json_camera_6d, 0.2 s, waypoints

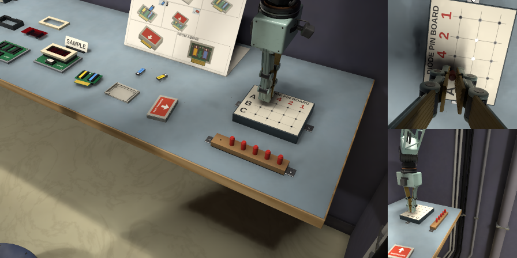R 203 -105 970, 2 71 70, -50 61 -61, 11. Camera 1514, -3 -71 -70
{"arm": {"position": [0.203, -0.105, 0.970], "rotation": [0.863, 0.340, -0.374, -0.505, 0.615, -0.606], "gripper": 0.011}}

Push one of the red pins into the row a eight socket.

{"arm": {"position": [0.203, -0.105, 0.970], "rotation": [0.863, 0.340, -0.374, -0.505, 0.615, -0.605], "gripper": 0.026}}
